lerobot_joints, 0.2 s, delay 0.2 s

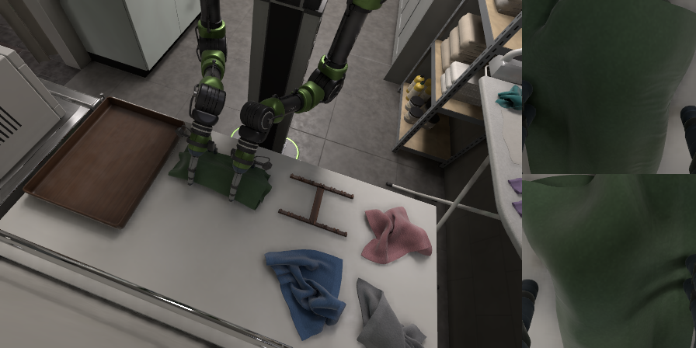R joints -23 -6 114 -21 -66 -153, 488 -92 875, 12 -1 -99, -99 5 -12, 126, tips 0 -75 146, 12 75 147, -12 75 146. L joints -28 -3 112 -19 -65 -155, 492 52 874, 12 -1 -99, 99 -5 12, 126, tips 0 75 145, 12 -75 146, -12 -74 146. Torso joints 649. Base. Camera 864 177 1628, -48 -8 -87, -32 94 9
{"right_j1.pos": -23.5, "right_j2.pos": -5.6, "right_j3.pos": 114.4, "right_j4.pos": -21.0, "right_j5.pos": -66.4, "right_j6.pos": -152.5, "right_grip.pos": 100, "right_thumb_x.pos": 0.0, "right_thumb_y.pos": -74.8, "right_thumb_z.pos": 145.8, "right_index_x.pos": 11.5, "right_index_y.pos": 75.4, "right_index_z.pos": 146.7, "right_middle_x.pos": -11.5, "right_middle_y.pos": 75.4, "right_middle_z.pos": 146.3, "left_j1.pos": -27.5, "left_j2.pos": -3.2, "left_j3.pos": 111.8, "left_j4.pos": -19.5, "left_j5.pos": -65.5, "left_j6.pos": -154.6, "left_grip.pos": 100, "left_thumb_x.pos": 0.0, "left_thumb_y.pos": 75.3, "left_thumb_z.pos": 145.3, "left_index_x.pos": 11.5, "left_index_y.pos": -75.0, "left_index_z.pos": 146.1, "left_middle_x.pos": -11.5, "left_middle_y.pos": -74.4, "left_middle_z.pos": 146.2, "t1.pos": 649.1, "forward.pos": 0.0, "left.pos": 0.0, "turn_left.pos": 0.0}

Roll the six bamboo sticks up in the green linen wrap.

{"right_j1.pos": -27.2, "right_j2.pos": -11.6, "right_j3.pos": 118.5, "right_j4.pos": -30.0, "right_j5.pos": -58.0, "right_j6.pos": -145.4, "right_grip.pos": 100, "right_thumb_x.pos": 0.0, "right_thumb_y.pos": -74.7, "right_thumb_z.pos": 145.9, "right_index_x.pos": 11.5, "right_index_y.pos": 73.7, "right_index_z.pos": 146.9, "right_middle_x.pos": -11.5, "right_middle_y.pos": 73.0, "right_middle_z.pos": 147.3, "left_j1.pos": -30.8, "left_j2.pos": -9.5, "left_j3.pos": 116.3, "left_j4.pos": -28.3, "left_j5.pos": -56.4, "left_j6.pos": -147.5, "left_grip.pos": 100, "left_thumb_x.pos": 0.0, "left_thumb_y.pos": 75.2, "left_thumb_z.pos": 145.4, "left_index_x.pos": 11.5, "left_index_y.pos": -72.5, "left_index_z.pos": 147.1, "left_middle_x.pos": -11.5, "left_middle_y.pos": -71.5, "left_middle_z.pos": 147.2, "t1.pos": 648.9, "forward.pos": 0.0, "left.pos": 0.1, "turn_left.pos": 0.0}
